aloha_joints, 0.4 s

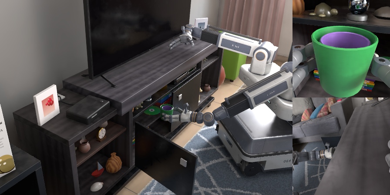R joints 42 95 105 83 -104 16, 555 -308 680, 48 87 -14, 84 -50 -22, 126, tips 0 -75 146, 12 74 147, -12 74 147. L joints 2 64 106 118 -40 -37, 725 50 411, 84 -54 -8, -54 -84 0, 65, tips 0 44 145, 12 -39 146, -12 -38 146. Torso joints 151. Camera 1143 1556 1377, -17 -86 -49, -98 18 2
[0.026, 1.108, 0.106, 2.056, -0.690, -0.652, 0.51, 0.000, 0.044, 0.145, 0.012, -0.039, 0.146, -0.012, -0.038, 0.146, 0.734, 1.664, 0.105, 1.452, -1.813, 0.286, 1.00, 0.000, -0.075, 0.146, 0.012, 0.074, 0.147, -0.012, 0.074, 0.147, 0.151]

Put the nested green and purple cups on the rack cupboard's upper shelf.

[-0.053, 1.053, 0.142, 2.275, -0.624, -0.848, 0.40, 0.000, 0.034, 0.145, 0.012, -0.030, 0.146, -0.012, -0.030, 0.145, 0.734, 1.663, 0.105, 1.452, -1.813, 0.285, 1.00, 0.000, -0.075, 0.146, 0.012, 0.074, 0.147, -0.012, 0.074, 0.147, 0.151]
